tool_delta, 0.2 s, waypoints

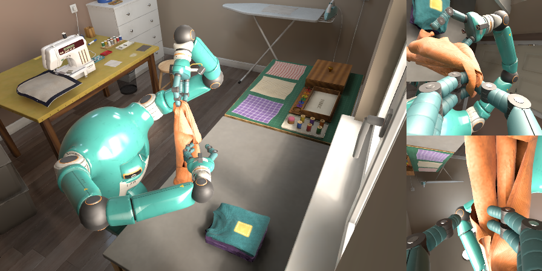R -47 702 807, -5 15 99, -100 -2 -4, 37, tips 0 -28 145, 12 26 146, -12 26 146. L -111 536 851, -12 74 -66, -22 -67 -71, 0, tips 0 5 142, 12 -7 145, -12 -7 145. Base. Camera 1066, -3 62 78, 100 5 0

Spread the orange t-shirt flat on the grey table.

R491500503500500500501t500500500i500500500m500500500 L500500500t500485492i500514494m500512494 B500500500
